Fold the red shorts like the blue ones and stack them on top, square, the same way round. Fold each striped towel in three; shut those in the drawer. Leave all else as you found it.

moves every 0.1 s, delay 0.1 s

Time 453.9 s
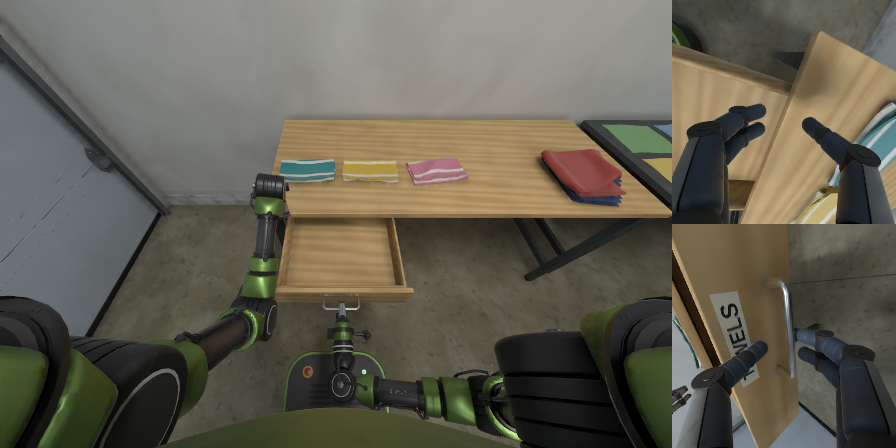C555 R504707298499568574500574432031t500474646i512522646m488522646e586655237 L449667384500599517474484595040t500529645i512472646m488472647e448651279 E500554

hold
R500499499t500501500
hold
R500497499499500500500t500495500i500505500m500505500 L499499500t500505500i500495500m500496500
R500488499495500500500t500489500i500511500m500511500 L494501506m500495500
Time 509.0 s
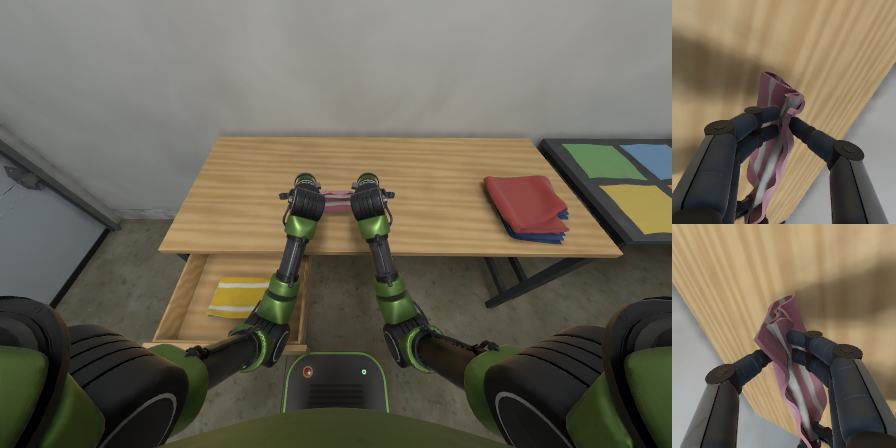C555 R522650380499587550482549415004t500490643i512511644m488512645e547655268 L477649380499587550477451584006t500511643i512488645m488489645e458655268 E500554

B500568501
B500570500
B500571500
B500571500
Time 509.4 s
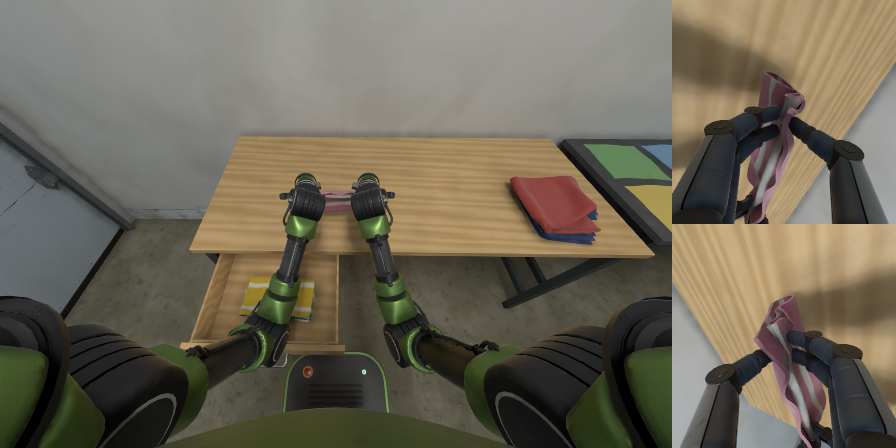C555 R522649380499587550482549415004t500490643i512511644m488512645e548655268 L477649380499587550477451584006t500511643i512488645m488489645e459655268 E500554

B500569501
B500566500
B500562500
B500557500
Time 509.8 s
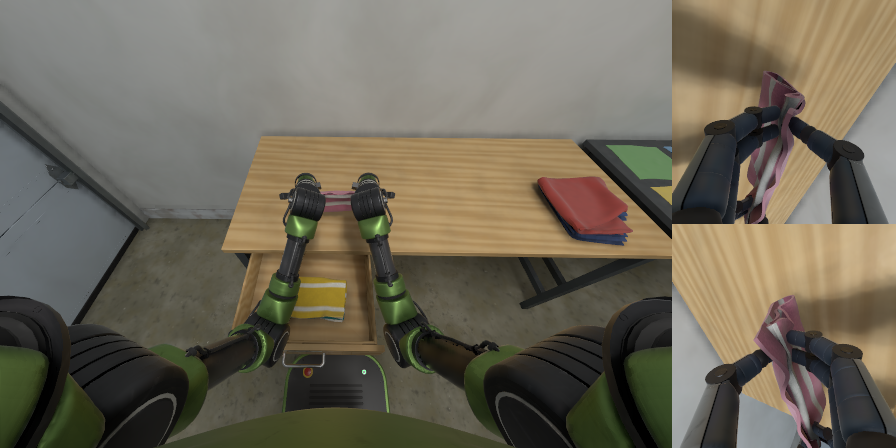C555 R522649380500587550482549415004t500490643i512511644m488512645e549655268 L477649380500587550477451584006t500511643i512488645m488489645e460655268 E500554

B500550501
B500543501
B500535500
B500526500
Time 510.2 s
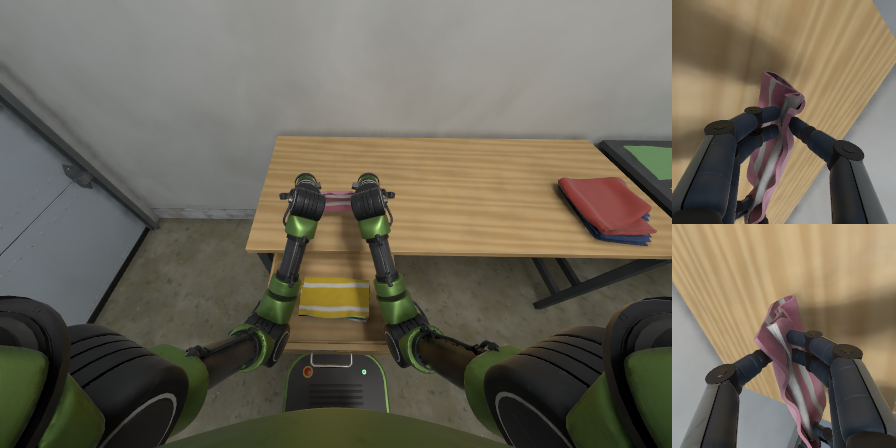C555 R523649380500587550482549415004t500490643i512511644m488512645e548655268 L478649380500587550477451584006t500511643i512488645m488489645e458655268 E500554

B501517500
B501508500
hold
hold
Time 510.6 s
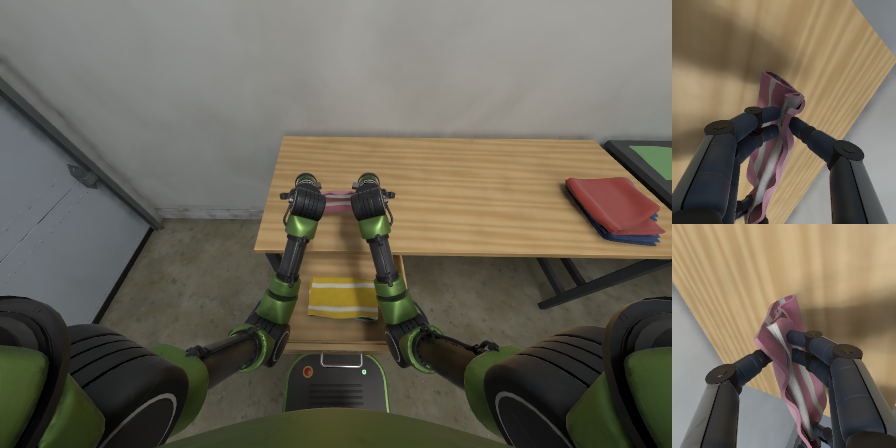C555 R523649380500587550482549415004t500490643i512511644m488512645e546655268 L478649380500587550477451584006t500511643i512488645m488489645e457655268 E500554

hold
hold
hold
hold
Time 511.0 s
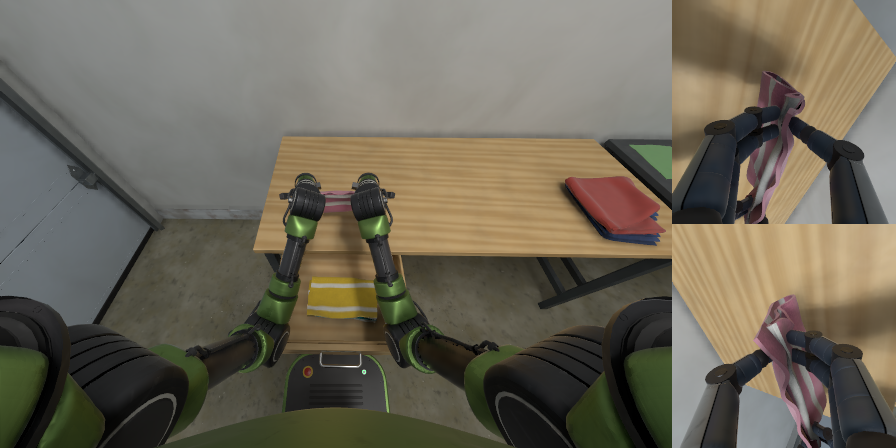C555 R522649380499587550482549415004t500490643i512511644m488512645e544655268 L477649380499587550477451584006t500511643i512488645m488489645e455655268 E500554

hold
hold
hold
hold
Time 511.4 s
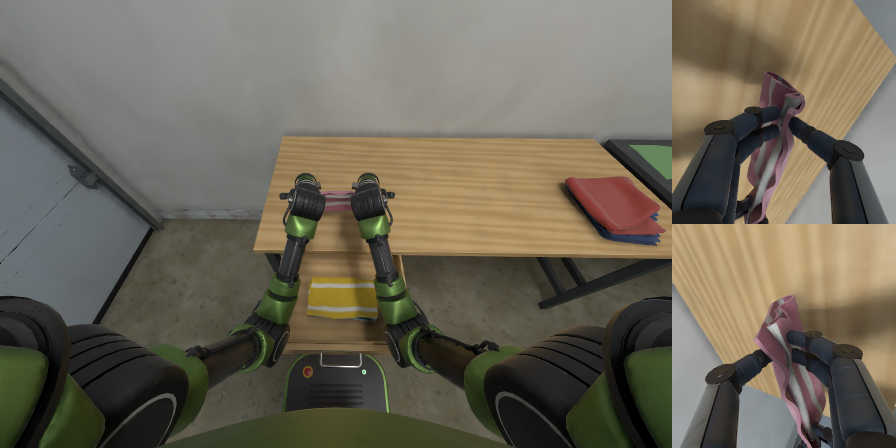C555 R522650380499587550482549415004t500490643i512511644m488512645e545655268 L477649380499587550477451584006t500511643i512488645m488489645e455655268 E500554

hold
R501500489 L501500490
R502500480 L502500480
R503500472 L503500472
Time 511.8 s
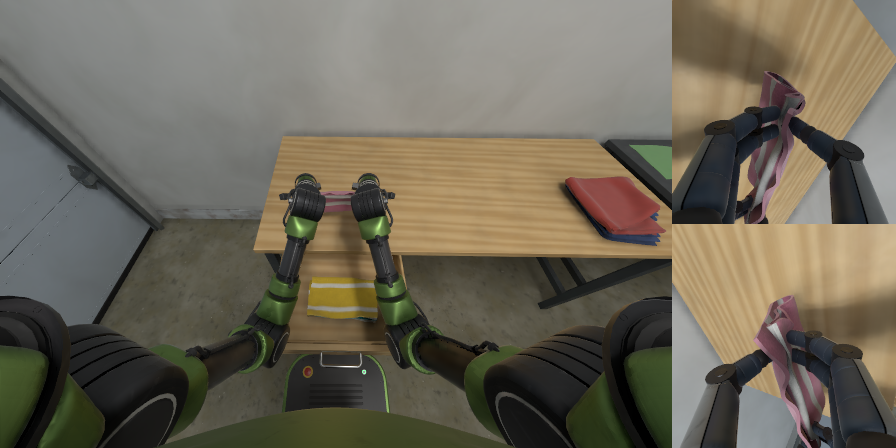C555 R522650379499587550482549415004t500490643i512511644m488511645e545655268 L477650378500587550477451584006t500511643i512488645m488489645e456655268 E500554

R504499469500501500500 L503500469
R504500469 L503500469
R504501469500501501500 L504500470
R504501470 L503501470
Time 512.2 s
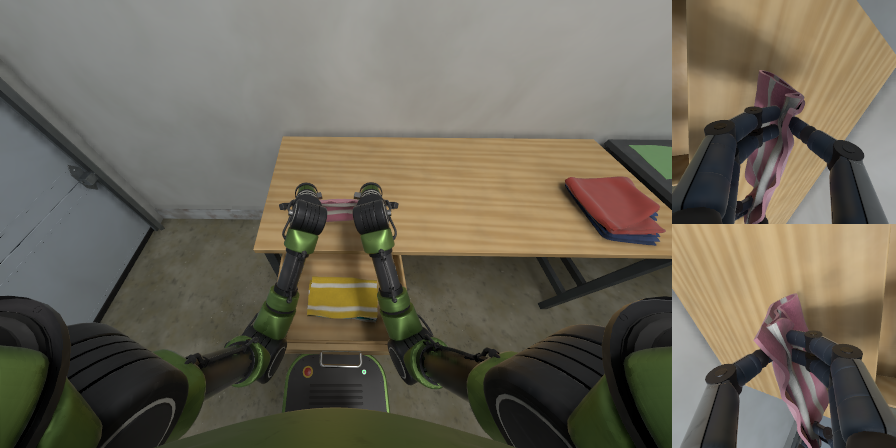C555 R524650370500587550482549415004t500490643i512511644m488511645e547658261 L479650369500587550478451584006t500511643i512488645m488489645e454657261 E500554

R504501469 L504501470
R504500469 L503500469500501500500
R504500469500501500500 L503500469
R504502467 L503502467
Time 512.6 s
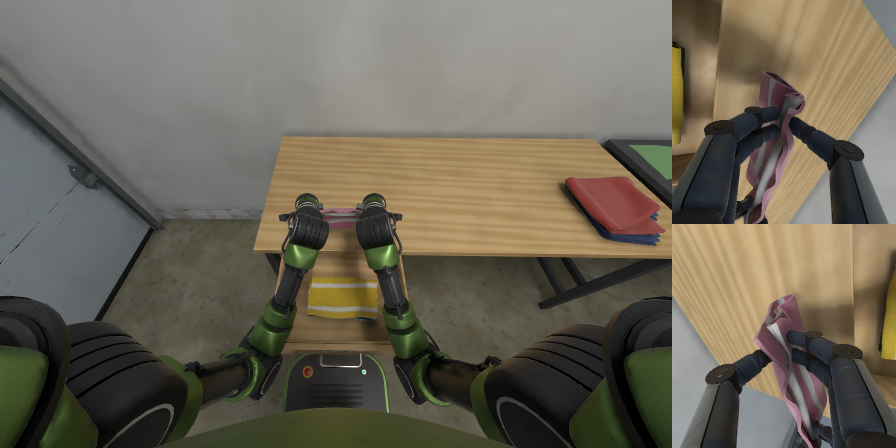C555 R525650360499586550481549415004t500490643i512511644m488511645e550659252 L480650359500586550478451584006t500511643i512488645m488489645e452659254 E500554

R503505466 L503505466
R503507464 L502507464
R503507464 L502507464
R503507463 L502507463
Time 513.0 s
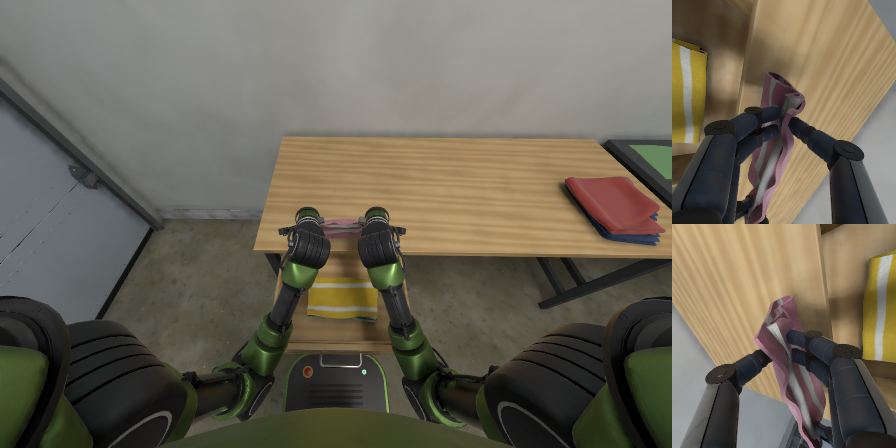C555 R526652349500587550480549415004t500490643i512511644m488511645e554660243 L481652348500586550478451584006t500511643i512488645m488489645e448660245 E500554

R502507463 L502507464
R502507463 L502507464
R502508465 L502508466
R502515474 L501515474
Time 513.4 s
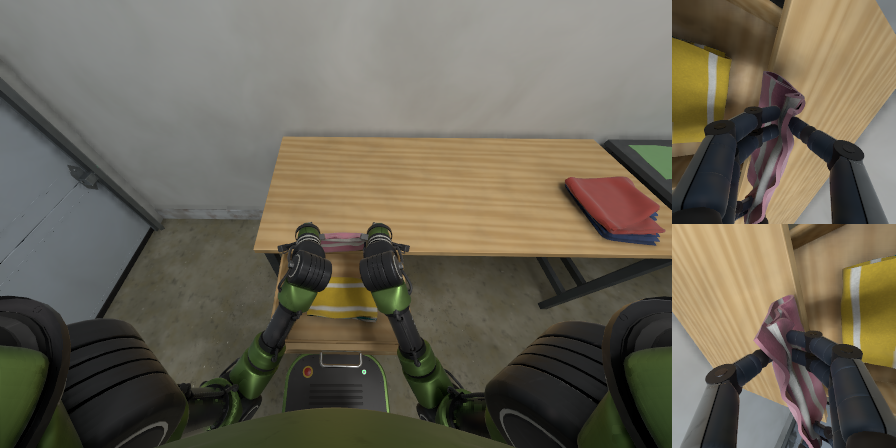C555 R527654337499586550480549415004t500490643i512511644m488511645e560660232 L482654337500586550478451584006t500511643i512488645m488489645e442660237 E500554

R501523485 L501523484
R501530493 L500530492
R500532497 L500532496
R500533497 L500532497
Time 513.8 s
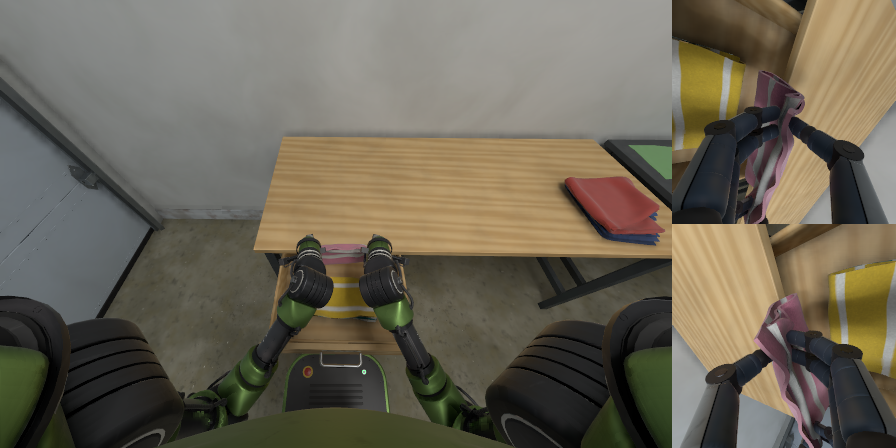C555 R527662332500587550480549415004t500490643i512511644m488511645e566658224 L482662332500587550478451584006t500511643i512488645m488489645e436659230 E500554

R500532497 L500532497
R500533496 L500532497
R500530497 L500531497
R500522497 L500522498
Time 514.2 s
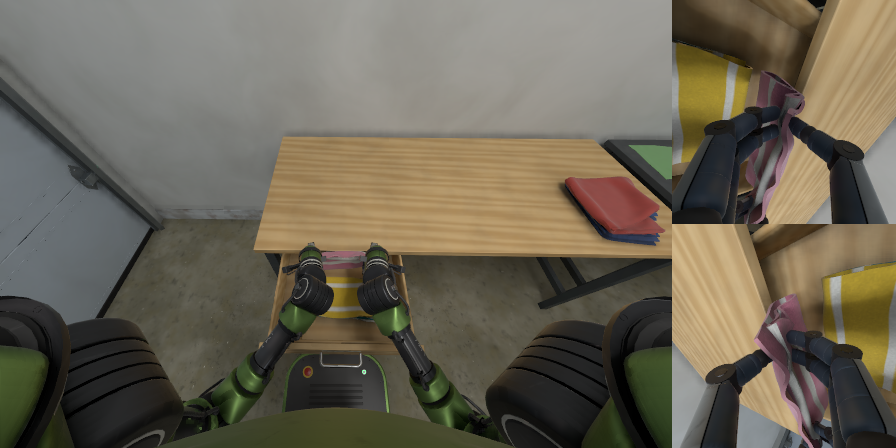C555 R527673331500587550480549415004t500490643i512511644m488511645e569657220 L482673331500587550478451585006t500511643i512488645m488489645e433658226 E500554

hold
hold
hold
hold
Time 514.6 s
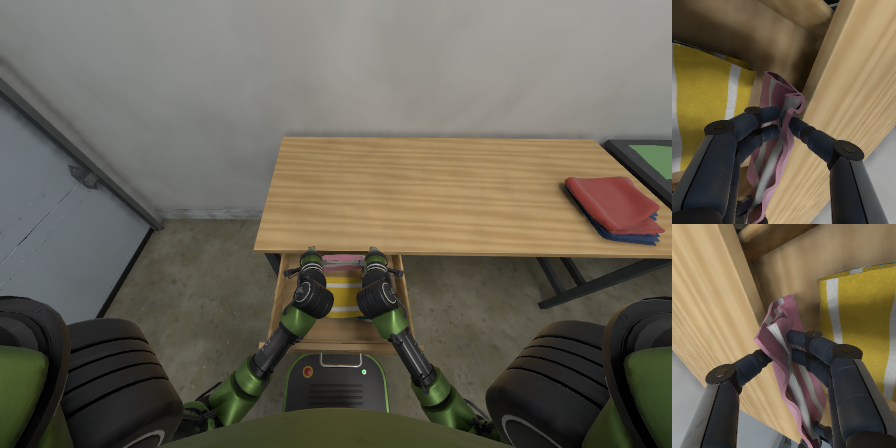C555 R527677331500587550480549415004t500490643i512511644m488511645e570656218 L482677331500587550478451585006t500511643i512488645m488489645e431658225 E500554

hold
hold
hold
L499499500
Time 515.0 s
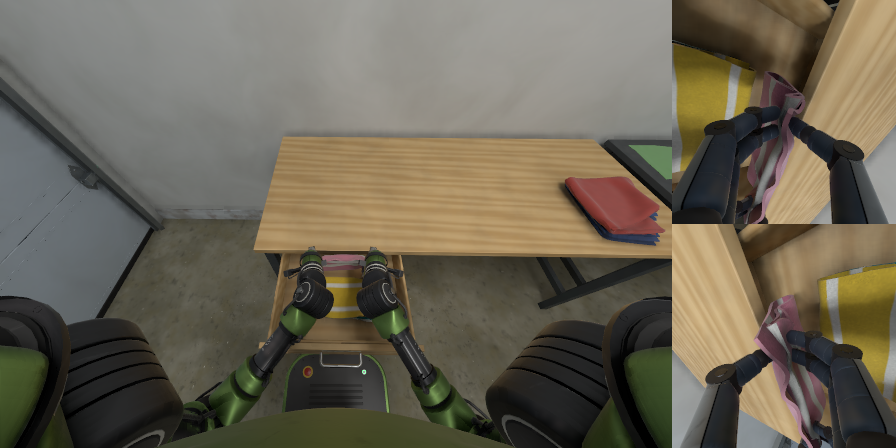C555 R527677331500587550480549415004t500490643i512511644m488511645e570656218 L482677331500587550478451585006t500511643i512488645m488489645e431658225 E500554

hold
hold
hold
hold
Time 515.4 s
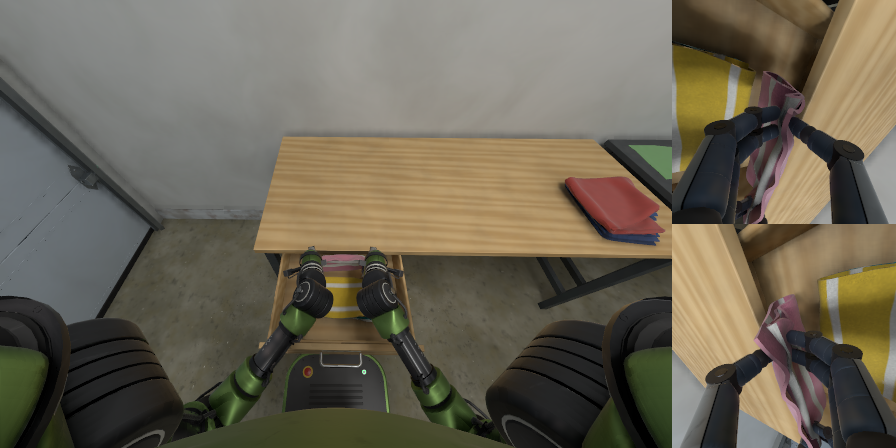C555 R527677331500587550480549415004t500490643i512511644m488511645e570656218 L482677331500587550478451585006t500511643i512488645m488489645e431658225 E500554

hold
R501501494 L500501496
R501503487 L501503493
R502504482 L501504490
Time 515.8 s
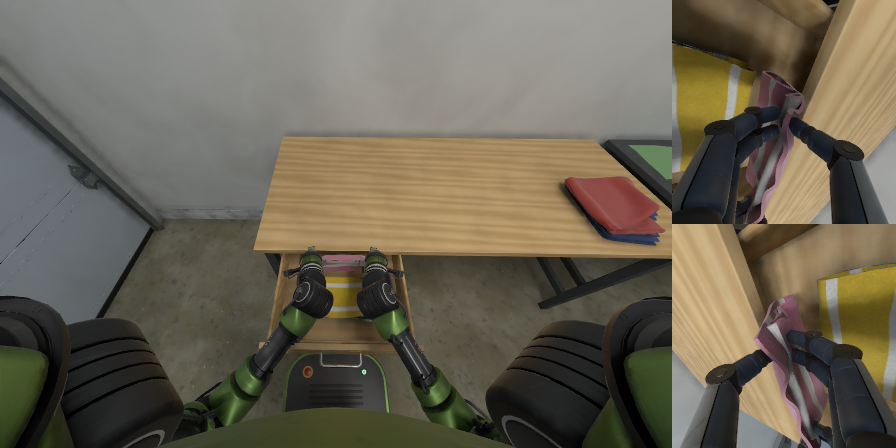C555 R527677330500587550480549415004t500490643i512511644m488511645e570656217 L482677330500587550478451585006t500511643i512488645m488489645e431658225 E500554

R502506480 L501506489
R502511484 L501511490
R501518488 L501517491
R500519489499500500500 L500519489499500501500
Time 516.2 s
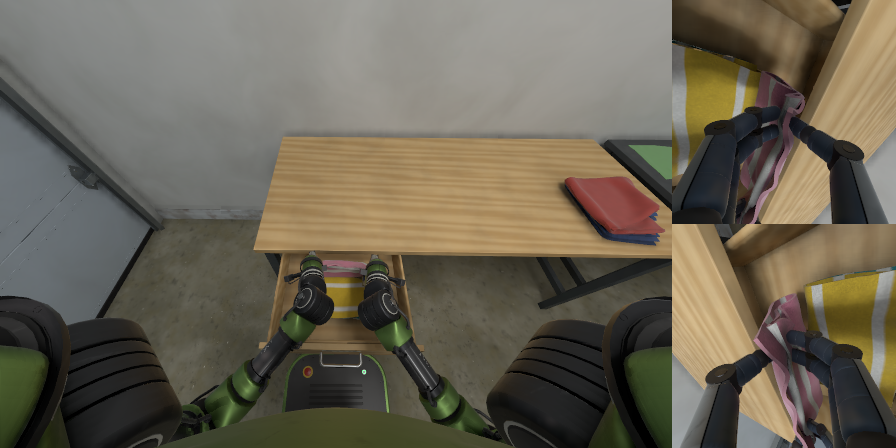C555 R528680325500587550480549415004t500490643i512511644m488511645e575654214 L483680327500587550478451584006t500511643i512488645m488489645e429657223 E500554

R500518486498500500500 L500518486498500500500
R500515484498500500500 L500515482498500500500
R500514482497500500500 L499514481497500500500
R500514482497500500500 L500513481497500500500
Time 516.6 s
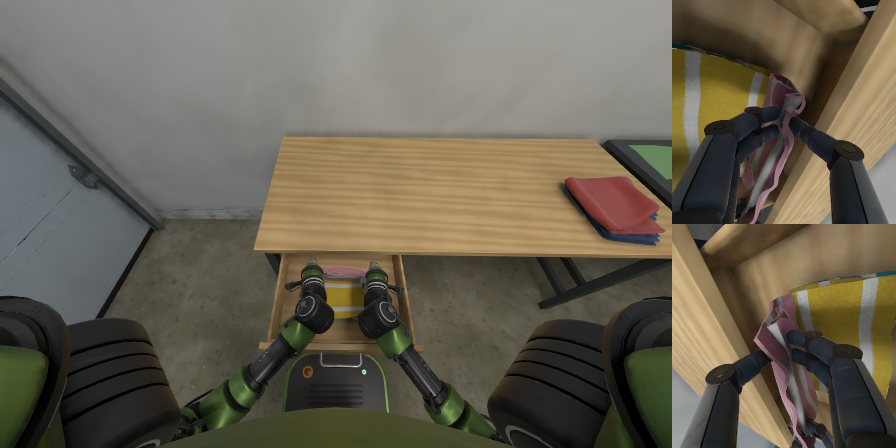C555 R528686320500587548480547414004t500490643i512511644m488511645e579653212 L483686323500588548478453585006t500511643i512488645m488489645e426656222 E500554

R500513483497500500500 L500513482497500500500
R500513483497500500500i500487495 L500514482497500500500
R500513483497500500500 L499514482497500500500
R500513483497500500500 L500513482497500500500
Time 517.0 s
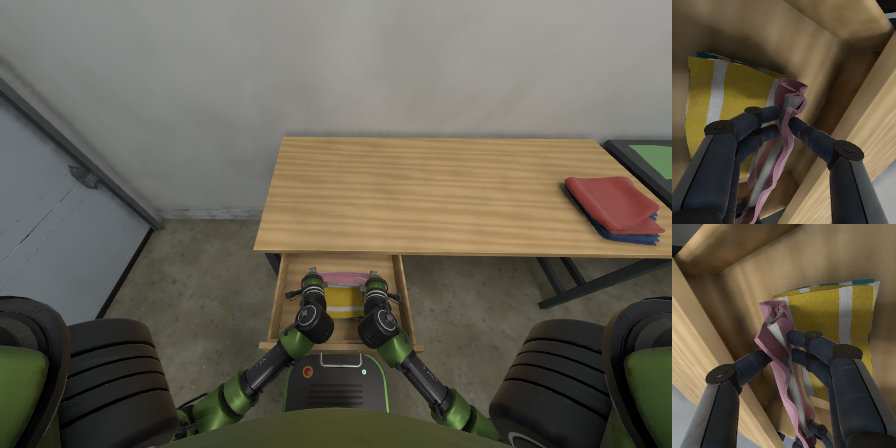C555 R528691314500589545480544413004t500490643i512511645m488511645e583651211 L483690317500589545478456587006t500511643i512488645m488489645e422655221 E500554

R501512484497500500500m500486494 L500512483497500500500
R501509489 L500509488
hold
R500502498 Lm500515494
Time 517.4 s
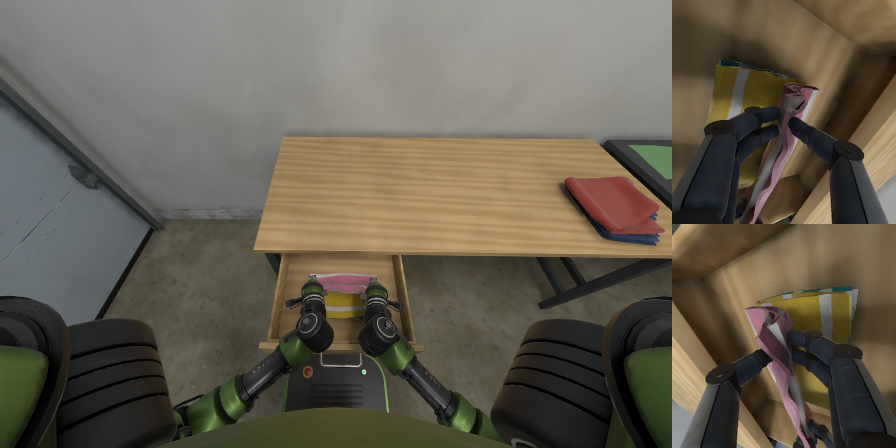C555 R528694310500590543481542411004t500490643i512511645m488511645e586650210 L483694312500590543478458588006t500511643i512488645m488489645e418654220 E500554

hold
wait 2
R500503495499500500500 L500503495499500500500
R500506491498500500500 L500506490498500500500
R500509488497500500500 L499509486497500500500
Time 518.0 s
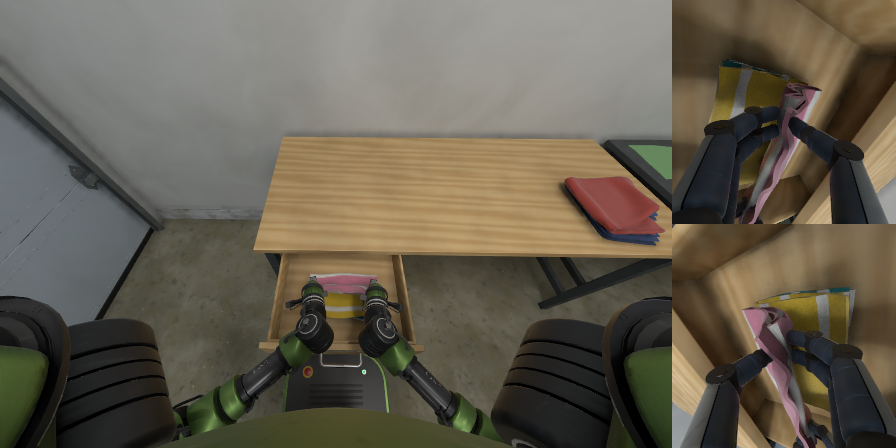C555 R528695309500591542481541411004t500490643i512511645m488511645e587649210 L483695311500591542478459588005t500511643i512488645m488489645e418654220 E500554

R500510487497500500500 L499510485497500500500
R500511487497500500500 L499511485497500500500
R501511487497501500500 L500511485497500500500
R501511488497501500500 L500511486497500500500
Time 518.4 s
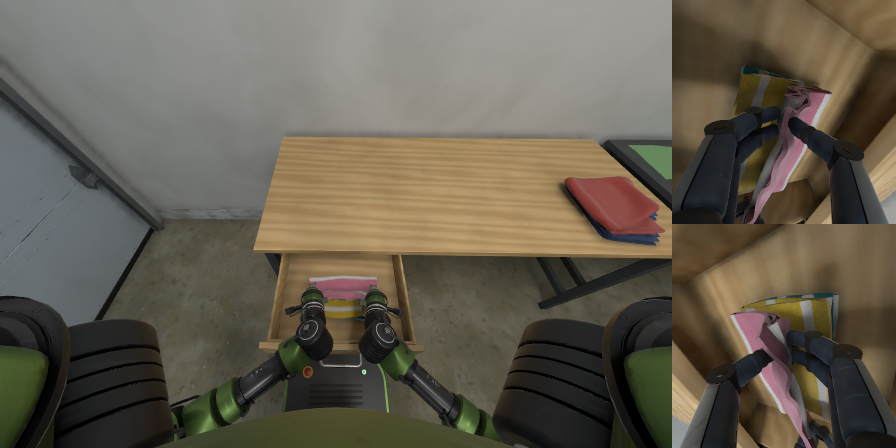C555 R528699305499592539481538410004t500490643i512511645m488512645e589648211 L483698306500592539478462590005t500511643i512488645m488489645e415653221 E500554

R500510489497500500500 L500510488497500500500
R500510490497500500500 L500510489497500500500
R500510490497500500500 L499510490497500500500
L500507493
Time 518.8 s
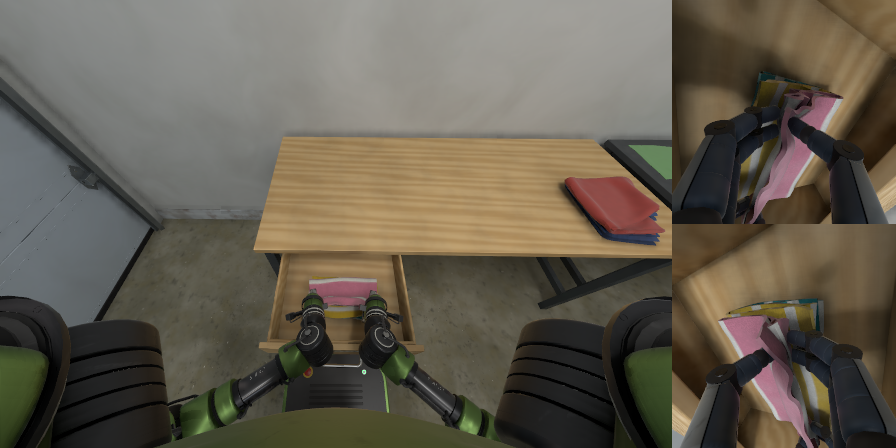C555 R528702301500593536480535408004t500490643i512511645m488512645e592648212 L483702302500593536478465591005t500511643i512488645m488489646e413653221 E500554

L500504496498500500500
L500501499
R500500499
hold
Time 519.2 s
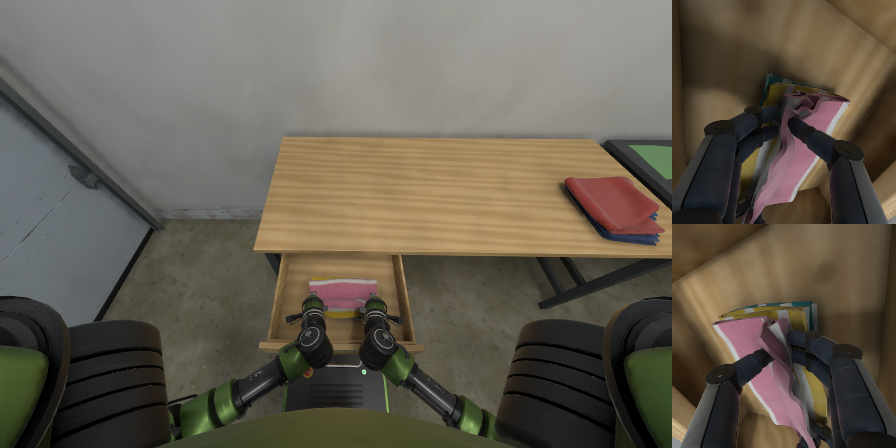C555 R528703300500594535480534408004t500490643i512511645m488512645e592648212 L483703301500594534478467592005t500511643i512488645m488489646e413653222 E500554

Li500515494
R500500499498500500500t500514493i500489496m500489496 L500499498499500500500t500486493i500512495m500512494
R499499496495500500500t500499498i500502499m500502499 L501498496496500500500t500500499i500499499m500499499
R499498494493500500500t500482502i500516501m500516501 L502498494493500500500t500517502i500485501m500484501
R498497493492500500500t500476502i500521501m500521501 L502497493491500500500t500523503i500480502m500479501
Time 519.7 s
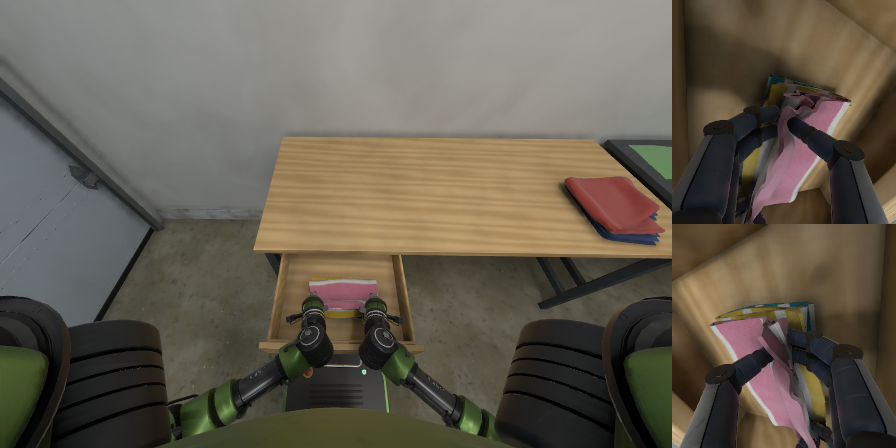C555 R528704299500595532480531407007t500489643i512513645m488514645e592648212 L483703300500595532478469592010t500513643i512485645m488486646e413653222 E500554

R498497493491500500500t500477502i500520501m500520501 L502497493491500500500t500523502i500480501m500479500
R498497493491500500500t500488501i500511501m500510501 L502497493491500500500t500512501i500489501m500489500
R498497493491500500500t500496500 L502498493491500500500t500503500i500497500m500496500
R498497493491500500500i500501500 L502498492491500500500
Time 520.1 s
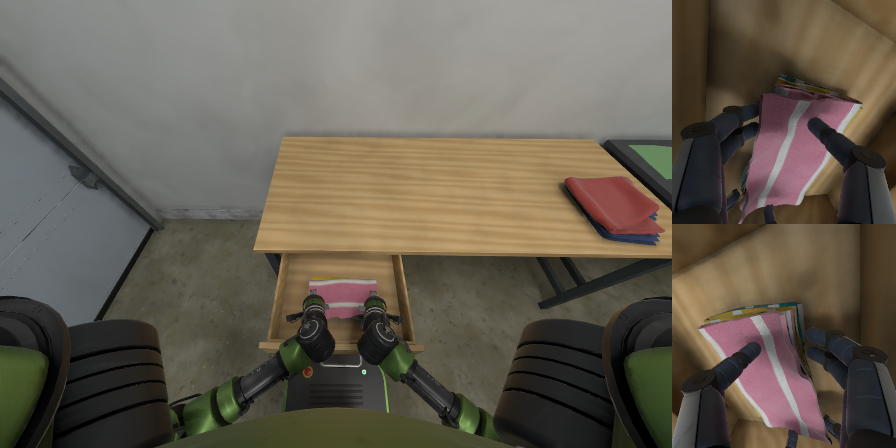C555 R527703297500597522480522404051t500465645i512533646m488533647e590649212 L484702298500598522478478595053t500536646i512466647m488466646e415654221 E500554

R498498494492500500500t500501500 L502498493492500500500m500501500
R499499496
R500496497 L500495498
R502490498 L498490499
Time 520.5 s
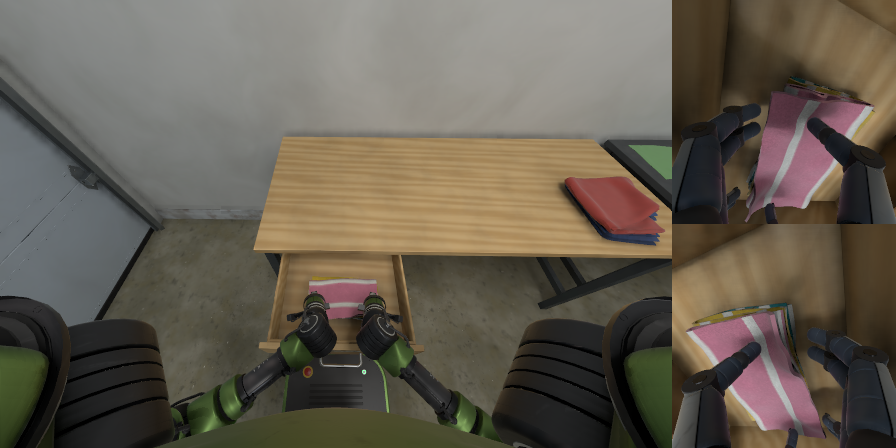C555 R527702295500599514480514403050t500466645i512533646m488534647e587650212 L484702295500599514478486597051t500535646i512467647m488467647e418654222 E500554

R503484498 L497484498
R503481498 L496481498
R503479497 L496480497
R504479497 L495480497
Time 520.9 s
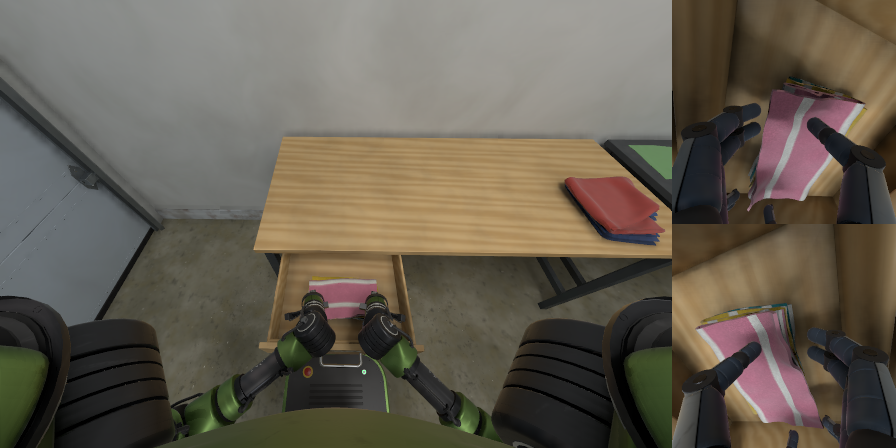C555 R528697294500599514480514403050t500466645i512533646m488534647e588649211 L483697295500599514478486597051t500535646i512467647m488467647e417654221 E500554

R503479497 L495479497
R502479497 L494478497501500500500
R501478496501500500500 L493478497
R500477496 L492477496502500500500
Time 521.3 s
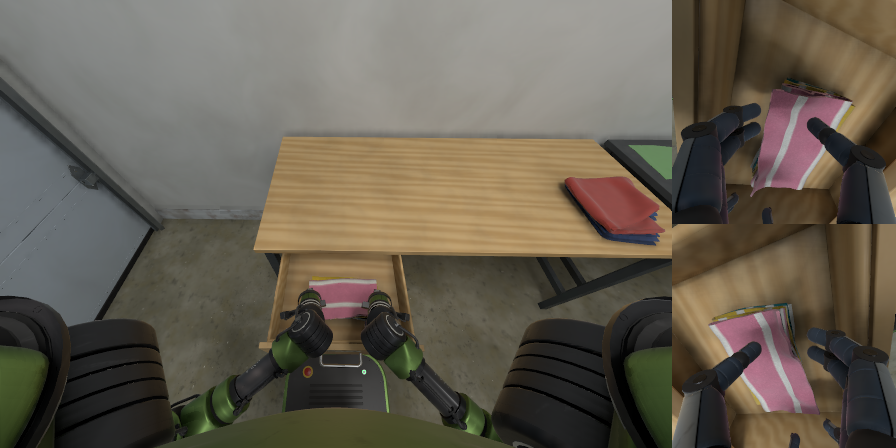C555 R529690293500599514480514403050t500466645i512533646m488534647e588649210 L482690294500599514478486597051t500535646i512467647m488467647e417654221 E500554

R500477496502500500500 L492477496
R500477497 L492477496
R500477496502500500500 L492477496501500500500
R500477496 L492478496502500500500
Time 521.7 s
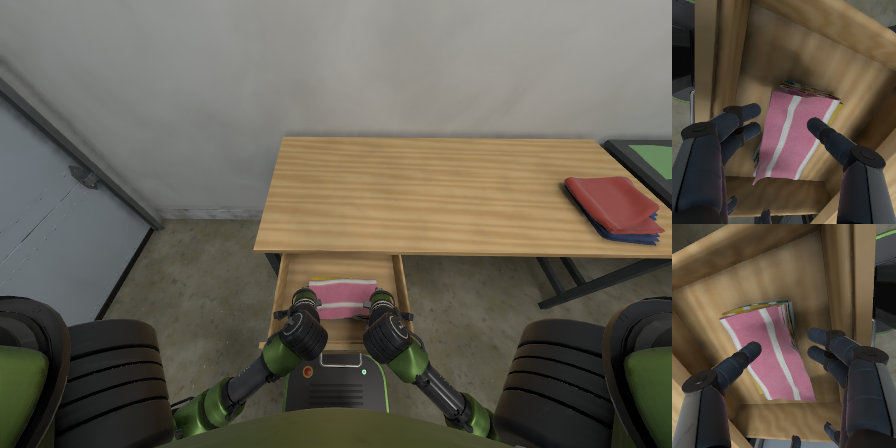C555 R529683292500599516480516403050t500466645i512533646m488534647e590649211 L479682293500599516478484596051t500535646i512467647m488467647e415653220 E500554

R500482497 L493482497
R500489498 L496489498
L498494499
hold
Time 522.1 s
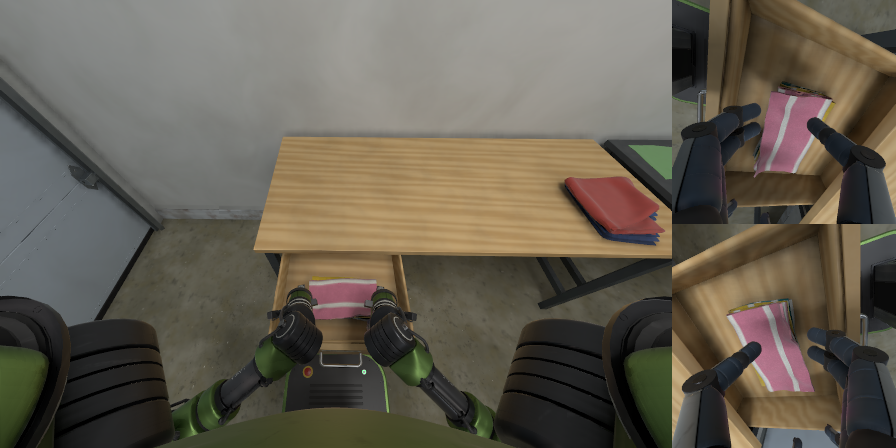C555 R529677291499599517480517403050t500466645i512533646m488534647e590649213 L477677292500598518478483596051t500535646i512467647m488467647e414652219 E500554

R500499500 L500499500
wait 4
L500501500
hold
hold
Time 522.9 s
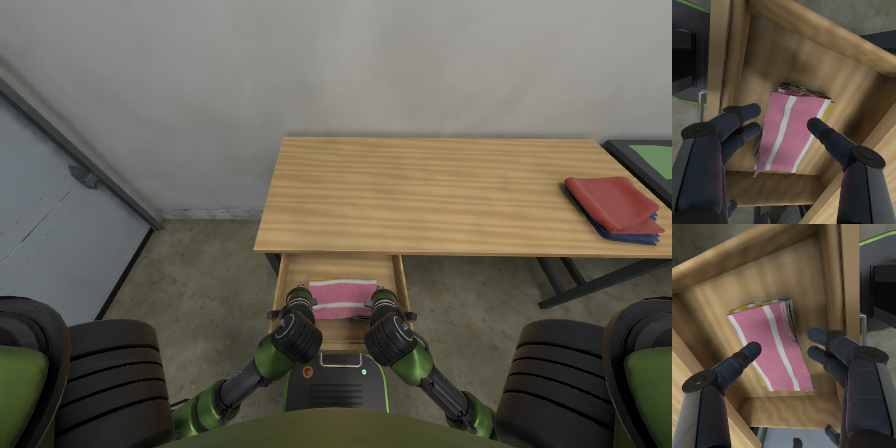C555 R529677291500599517480517403050t500466645i512533646m488534647e590649213 L477677292500598518478483596051t500535646i512467647m488467647e414653219 E500554

hold
R502507508502499500500
R504514516503498499500
R506519523504497499500
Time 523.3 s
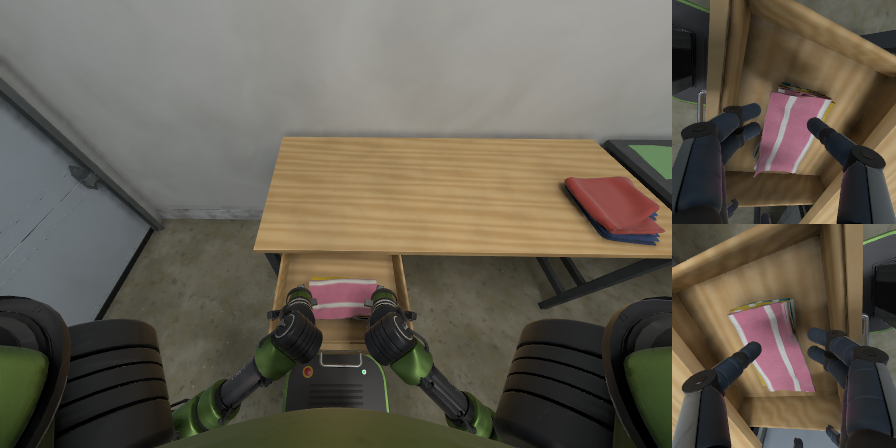C555 R529678293500598518481518403050t500466645i512533646m488534647e590649212 L477677292500598518478483596051t500535646i512467647m488467647e414653219 E500554

R506521525505497499500
R506521526505497500500
R506521526505497500500
R506521526505497500500
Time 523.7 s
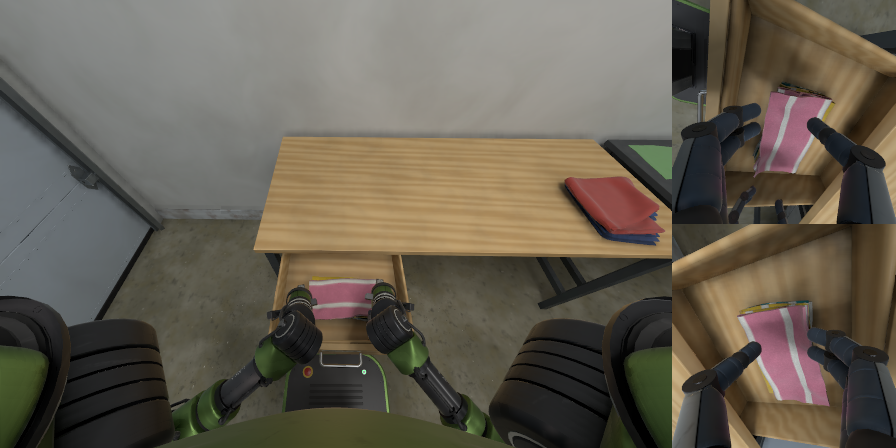C555 R531685301500597522484522404050t500466645i512533646m488534647e585649208 L477677292500598518478483596051t500535646i512467647m488467647e414653219 E500554

R506521524505497499500
R505521517
R503520510
R502519504
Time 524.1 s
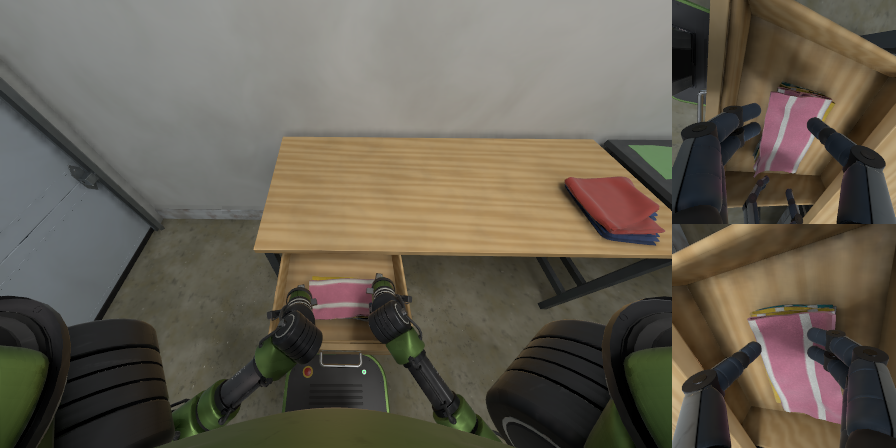C555 R533692308500596527487526404050t500466645i512533646m488534647e579650206 L477677292500598518478483596051t500535646i512467647m488467647e414653219 E500554

R502518501501500500500
R501515498
R501510495
R500507493
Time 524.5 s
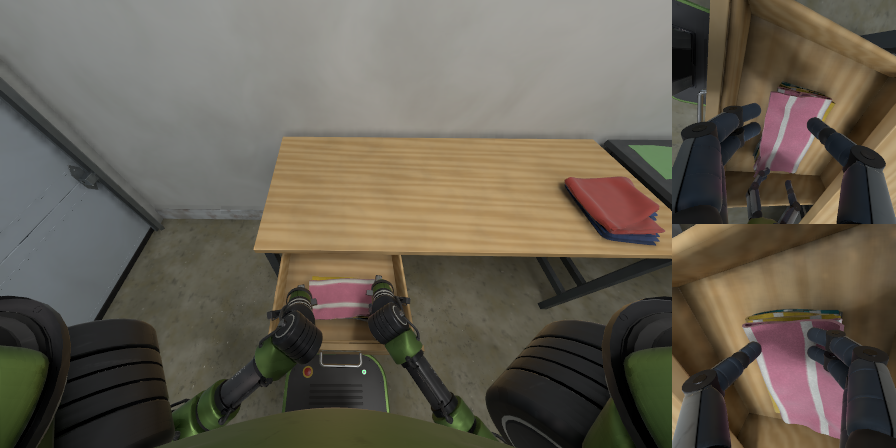C555 R533698309500596527487527405050t500466645i512533646m488534647e579650205 L477677292500598518478483596051t500535646i512467647m488467647e414653219 E500554

R500505492
R500505492
R500504492
R500504492
